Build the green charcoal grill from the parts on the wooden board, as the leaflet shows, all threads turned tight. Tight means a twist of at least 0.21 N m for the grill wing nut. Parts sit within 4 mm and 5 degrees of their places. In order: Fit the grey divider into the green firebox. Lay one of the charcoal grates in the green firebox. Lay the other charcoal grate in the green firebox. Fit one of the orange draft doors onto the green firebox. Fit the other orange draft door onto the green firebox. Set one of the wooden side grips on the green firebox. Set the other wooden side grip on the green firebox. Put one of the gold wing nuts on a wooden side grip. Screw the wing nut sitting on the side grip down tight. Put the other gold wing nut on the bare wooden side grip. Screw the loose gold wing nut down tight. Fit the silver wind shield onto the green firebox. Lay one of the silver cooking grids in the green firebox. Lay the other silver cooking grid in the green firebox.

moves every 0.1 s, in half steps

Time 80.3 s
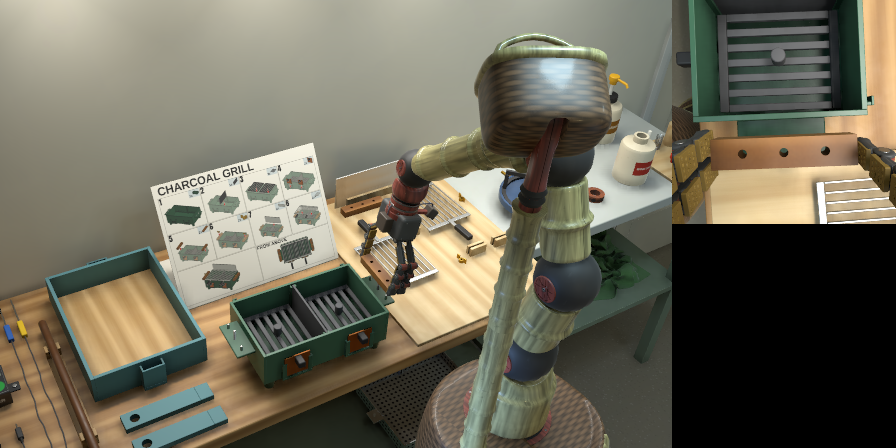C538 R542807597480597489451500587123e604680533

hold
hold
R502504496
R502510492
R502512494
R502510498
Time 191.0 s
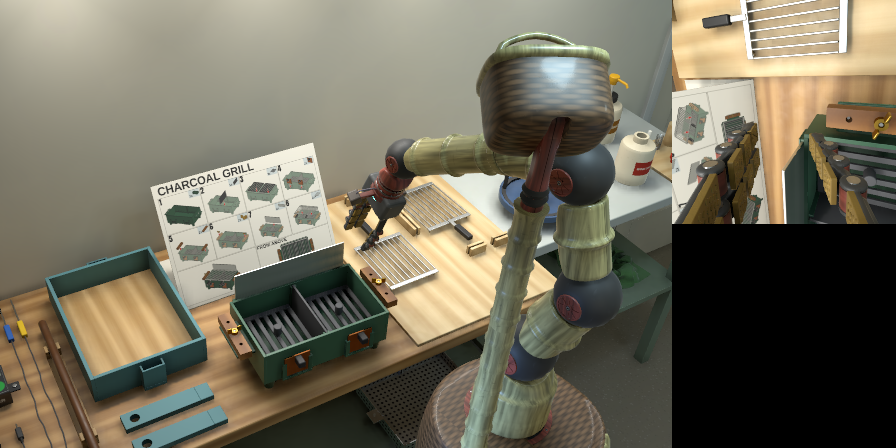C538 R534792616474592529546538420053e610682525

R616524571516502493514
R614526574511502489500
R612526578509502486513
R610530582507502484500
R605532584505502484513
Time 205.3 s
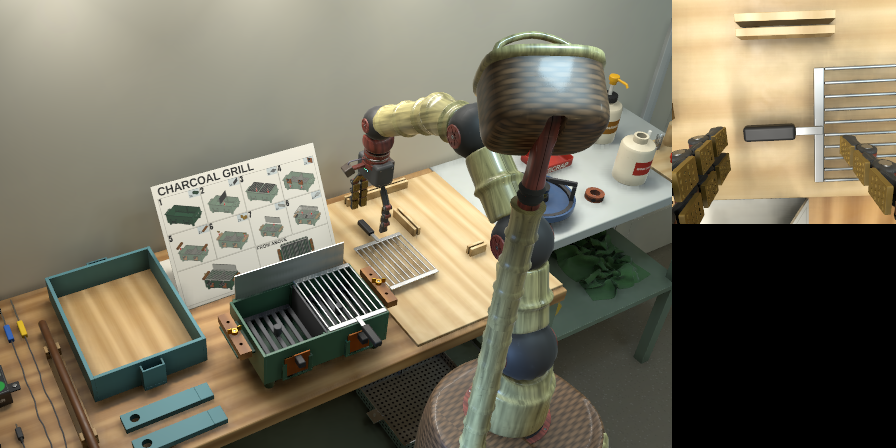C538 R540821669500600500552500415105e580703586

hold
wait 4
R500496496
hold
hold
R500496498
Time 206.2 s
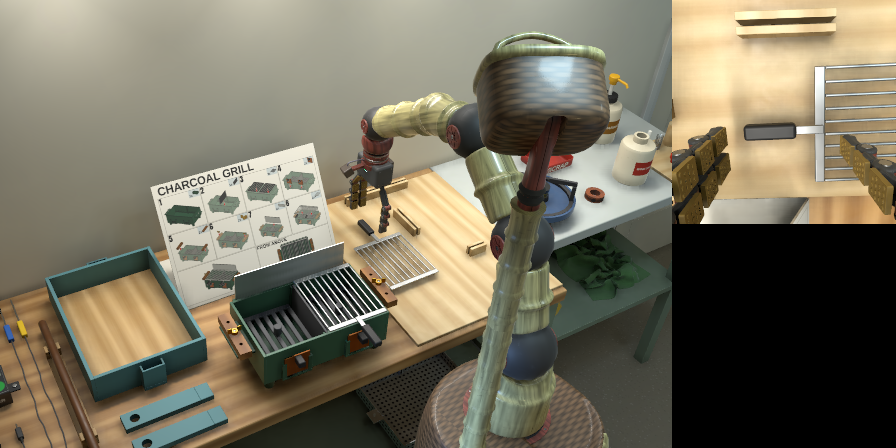C538 R539821669500600500552500415105e580703585

hold
hold
R502508498500500500495
R504520500
R504534500498498500500
R502538500
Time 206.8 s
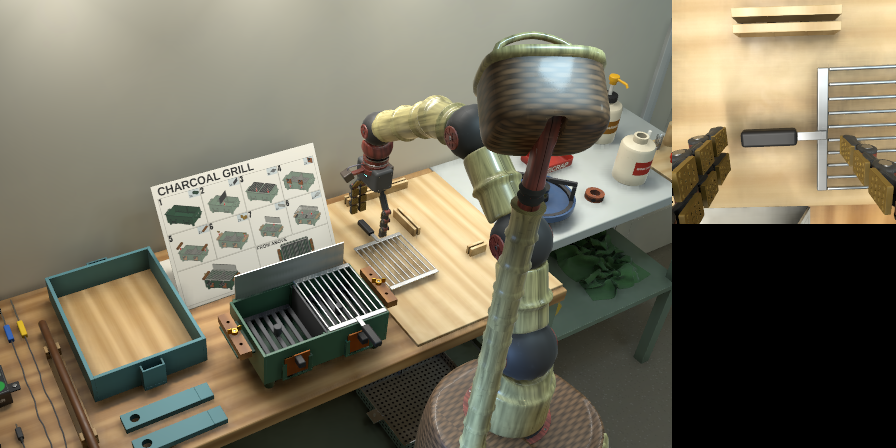C538 R540826670500600499553499415104e580705587

R502534498
R502524498
R502510498
hold
R500498498
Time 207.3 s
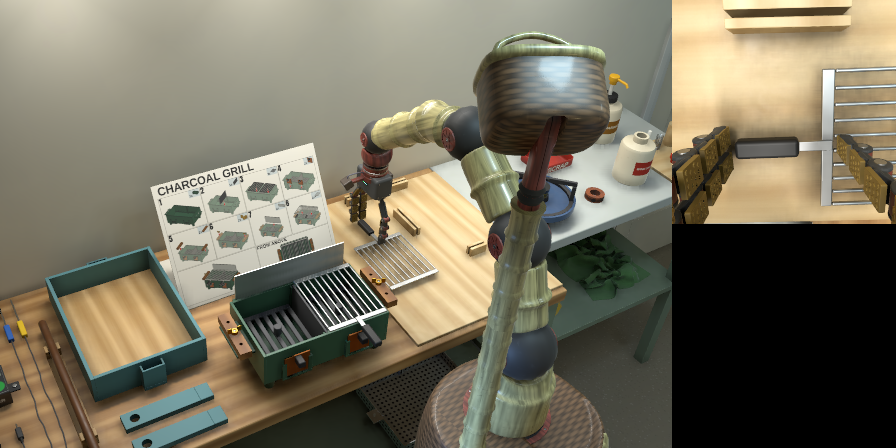C538 R540831670500600500553500415100e579707589

R500498498500500500460
R500498498500500500460
R500496498500500500460
hold
R500496498500500500460
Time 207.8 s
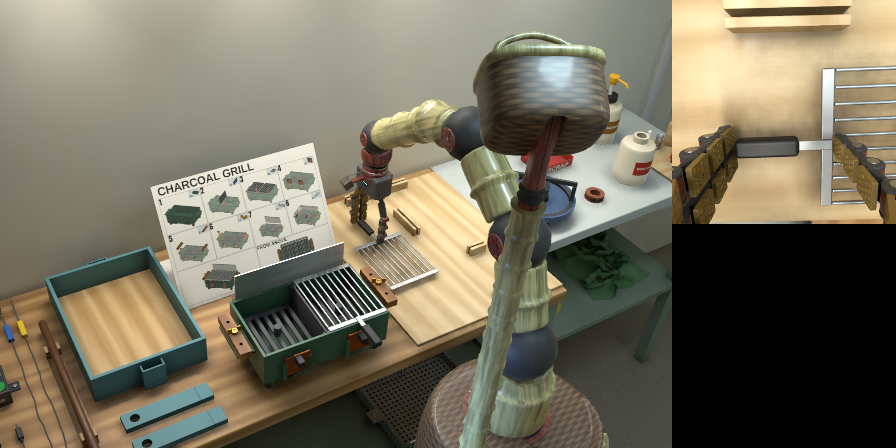C538 R540831670500600499553499415092e579707589

R500498498500500500460
R500498498500500500490
R502498498502500500490
R502498498502500500490
hold
hold
R500498498
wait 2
R500488498
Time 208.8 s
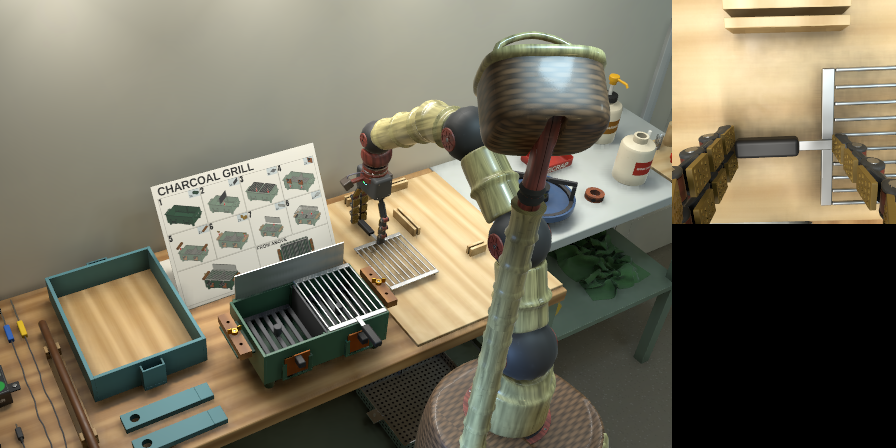C538 R540831670500600500553500415092e578707589

R500480498
R500472498
R502470498
R502476498
R502488498496500498500
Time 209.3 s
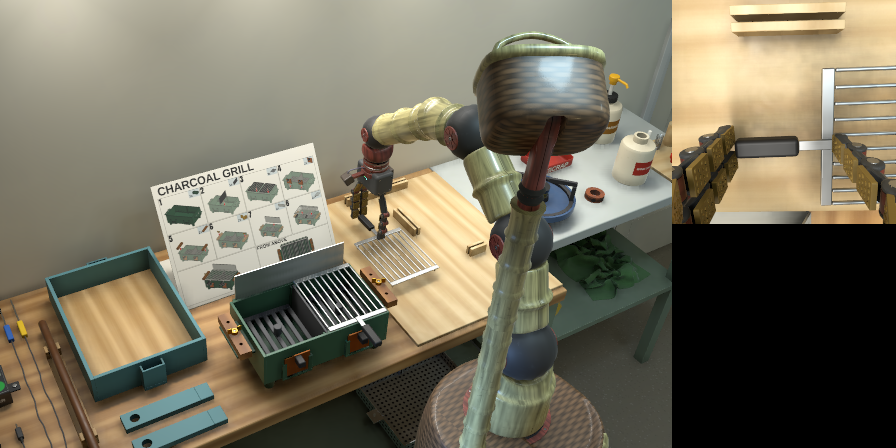C538 R540827670500600501553501415092e580705587

hold
hold
hold
R500476498
R500458496
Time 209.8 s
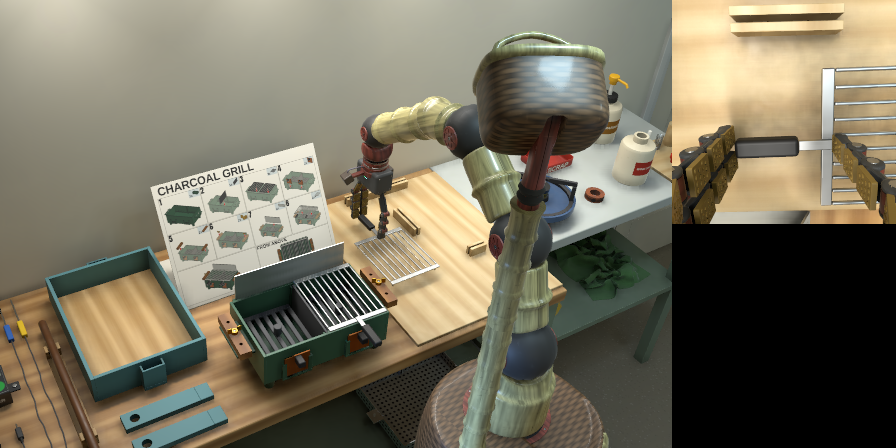C538 R540826669500600500553500415092e579705587

R497432486498492500500
R492422467498482500500
R480418437500464500500
R471424408498448500500
R464428390498436498500
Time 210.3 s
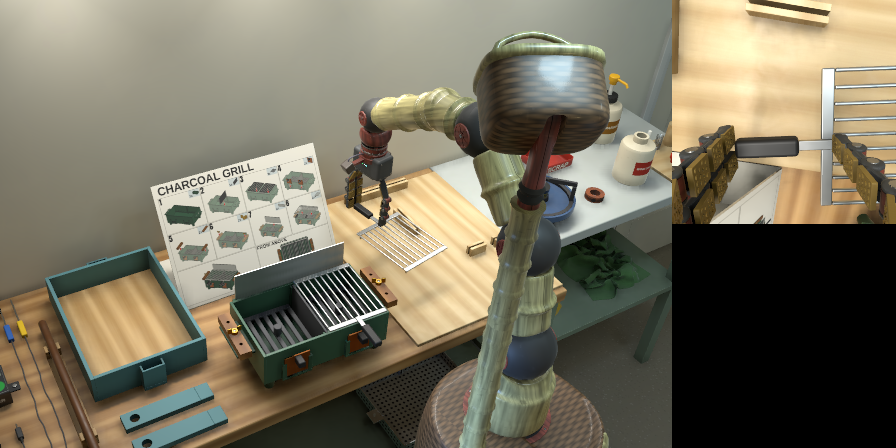C538 R536809659500600501571501430092e582696574

R464430388496434498500
R464430388496434498500
R464430390496434500500
R464432390496432500500
R466434390498432500500
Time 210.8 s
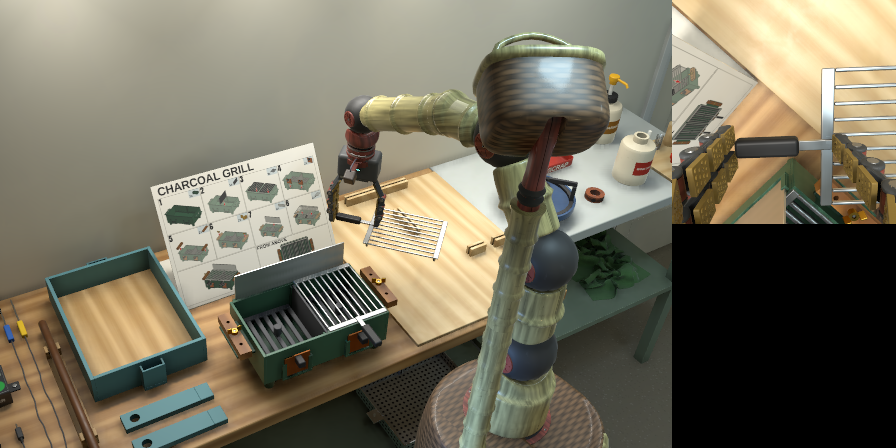C538 R527793631500600501598500481092e587686554

R468438390498434500500
R468442392498434500500
R470448394496434498500
R470452398496432498500
R472458398498432498500
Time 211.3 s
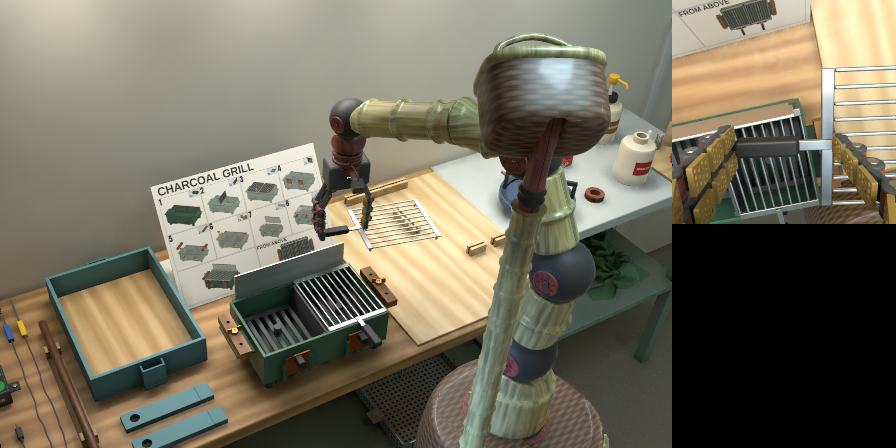C538 R519780604500600500592500539092e595682539

R474460400498432500500
R476468400498434500500
R475472402498434500500
R477478405500434500500
R477480407500432500500
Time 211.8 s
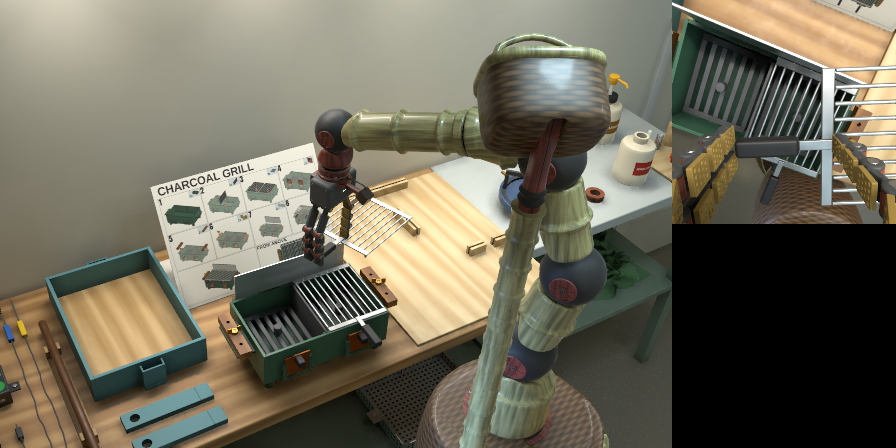C538 R512773580500600500555500584092e601680531

R479484409500434500500
R479488409498434498500
R481492411498434498500
R481494411500432500500
R483500413500434502500
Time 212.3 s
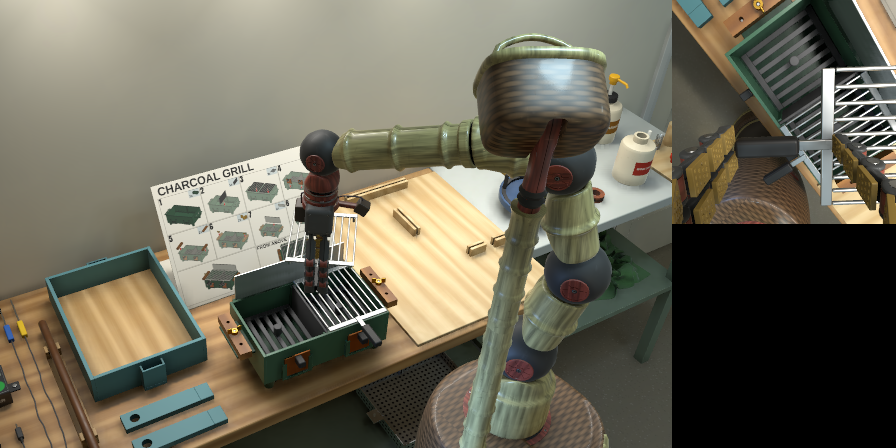C538 R506771557500600500499500600092e604680528

R483508415500438502500
R484524427500446500500
R485540439500454500500
R490560455500466500500
R496574470500478502500
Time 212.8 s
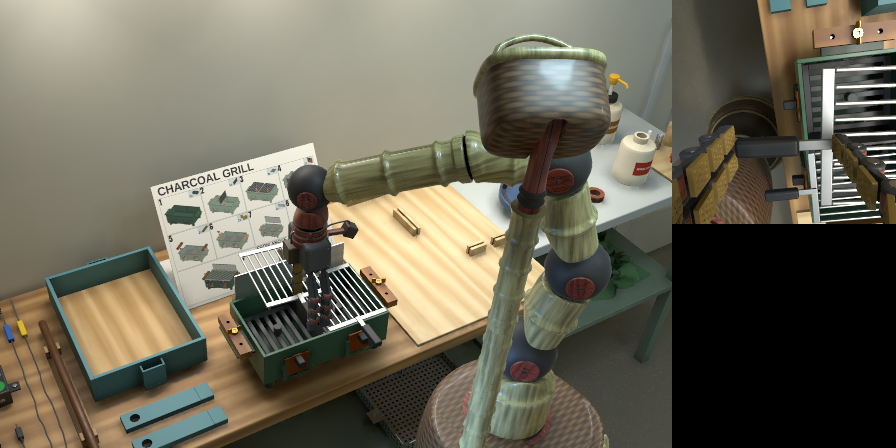C538 R502780540501600499456501590092e601680528

R499580486500490502500
R500578494502496502500
R502568500
R502554500
R502532500
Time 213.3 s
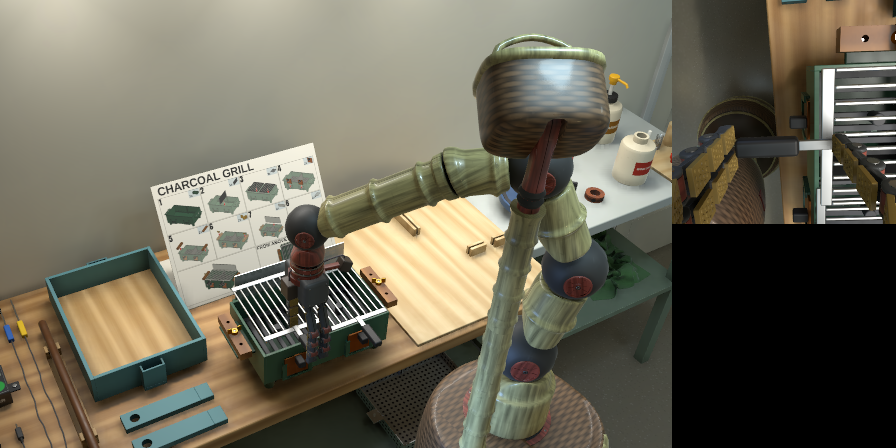C538 R502799538501600499451501587092e595683528

R502516500
R502504500
hold
hold
hold
R504494500504500502500
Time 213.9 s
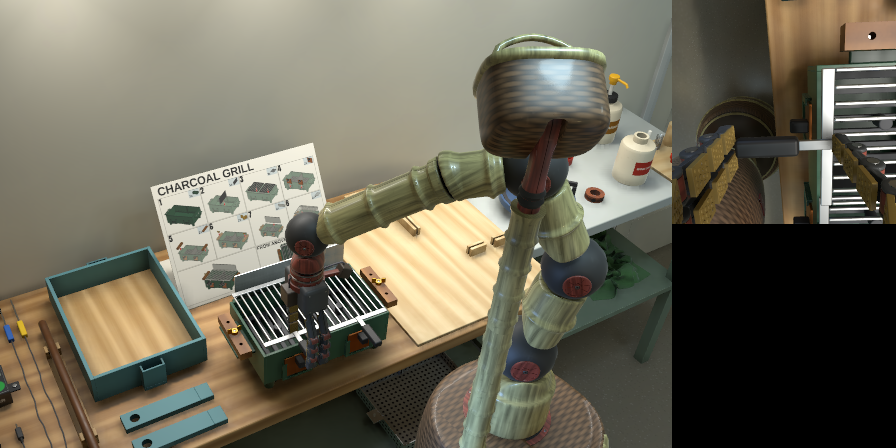C538 R502802538500600499451501587092e593683528

hold
R502502502
R502512504502500502500
R502520504504500502500
R504522502
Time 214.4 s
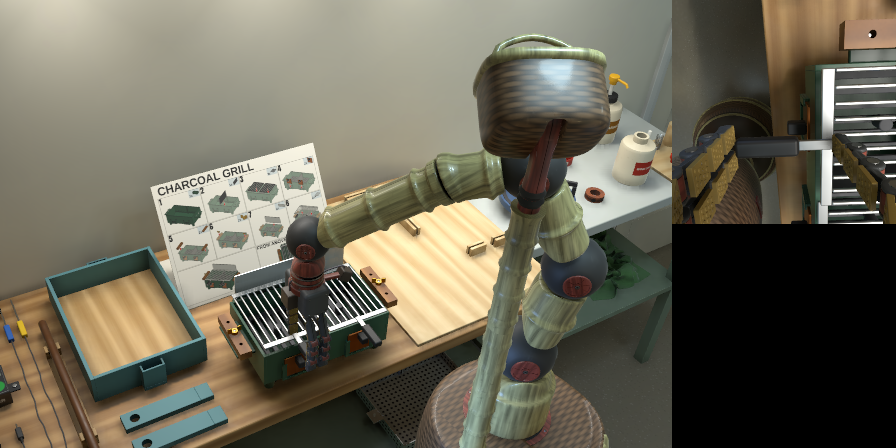C538 R502804539500600501451499587092e593683528

R504518500
R504512500500500500513
R502504500
hold
hold
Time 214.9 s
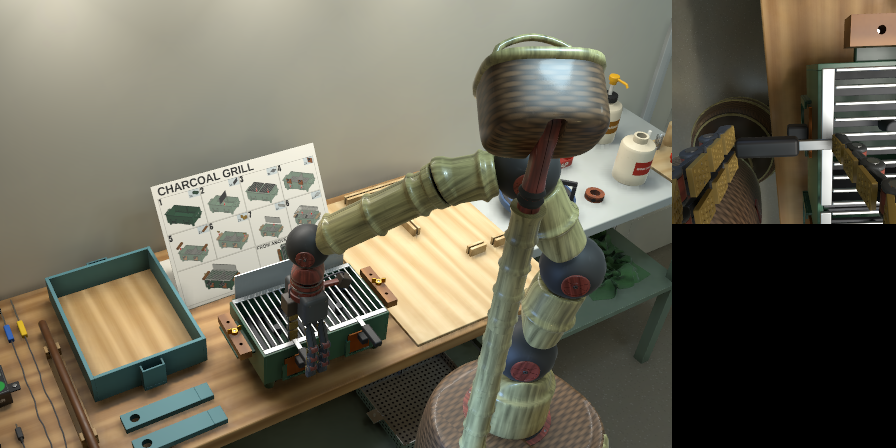C538 R502808539500600501451499587092e591684529

hold
hold
hold
hold
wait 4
R504496502
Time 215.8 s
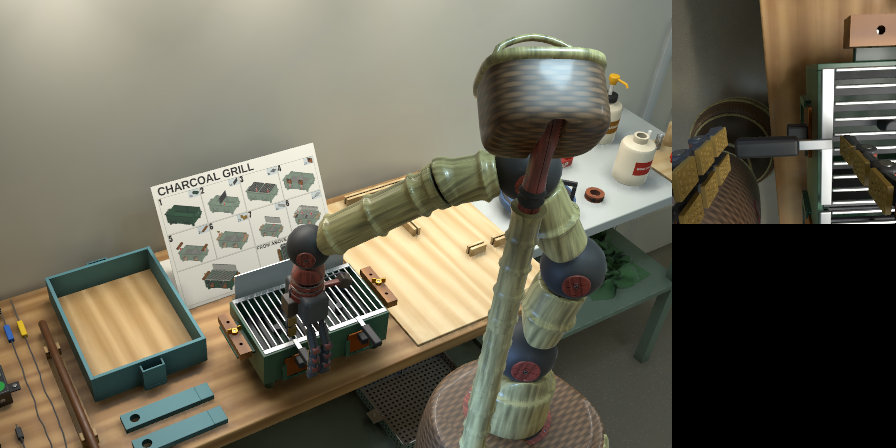C538 R502808539500600501451499587105e591684529

hold
hold
hold
R504480498
R506460498500500502500
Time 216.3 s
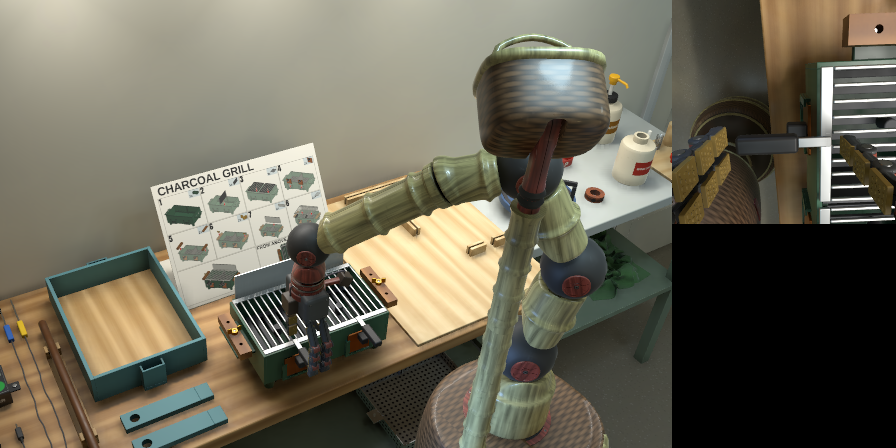C538 R502806539499600501451499587105e591684529

R510428499501500510500
R520406497501500518500
R532390496502500534500e641484484
R544390494503500546500
R542408496504500544500
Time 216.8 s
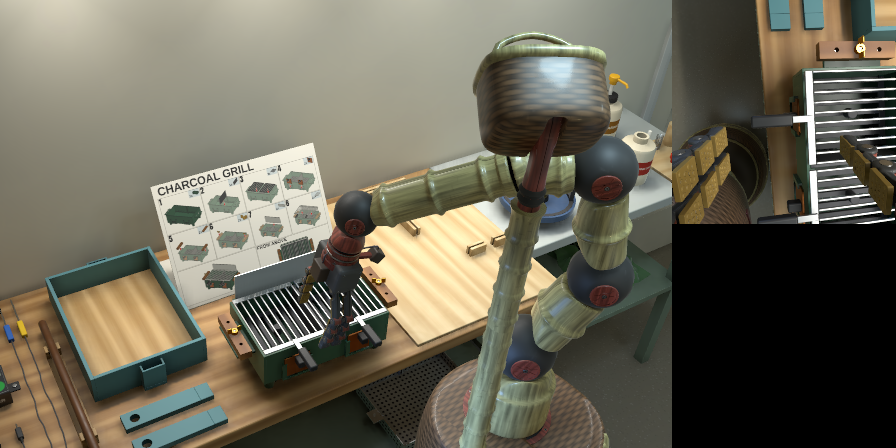C538 R509783538473596503453484587105e620681525

R532434496504500532500
R512466499503500518500
R502486498
hold
hold
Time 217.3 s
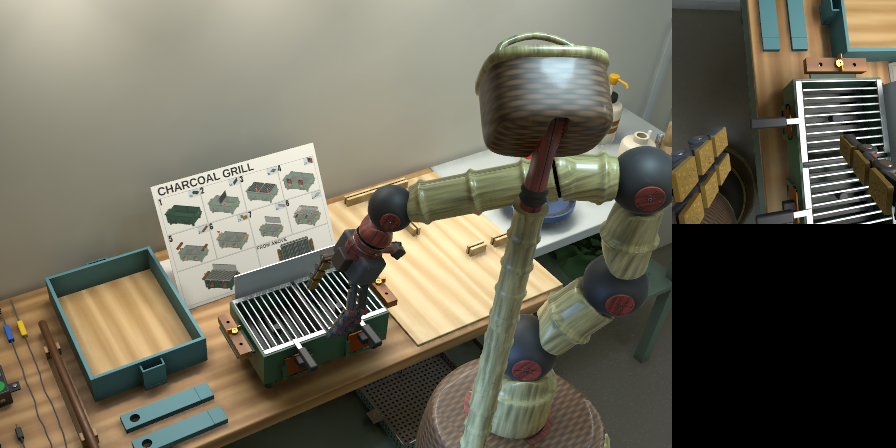C538 R511777538462593505455477587105e637684524

hold
hold
hold
R504496500
hold
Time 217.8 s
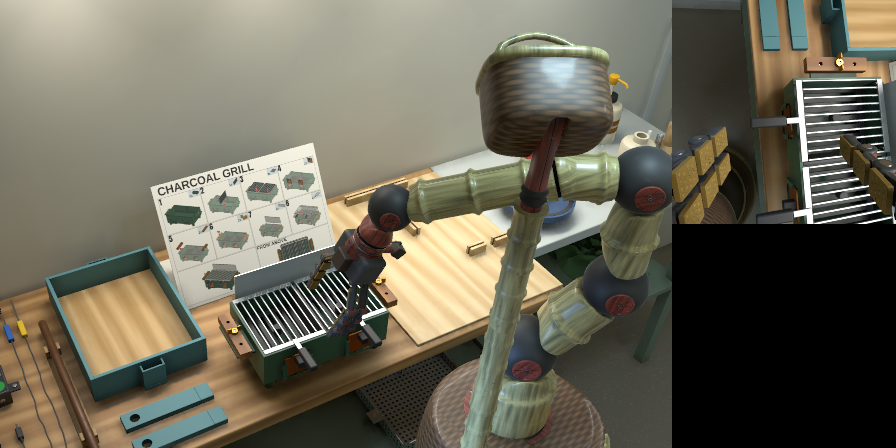C538 R511777538463593505455477587105e637684524

hold
hold
hold
hold
hold
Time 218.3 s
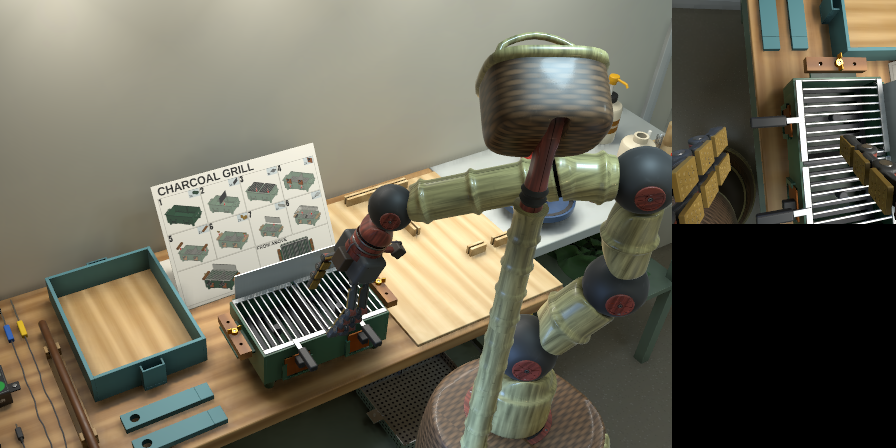C538 R511776538463593505455477587105e637684523

done
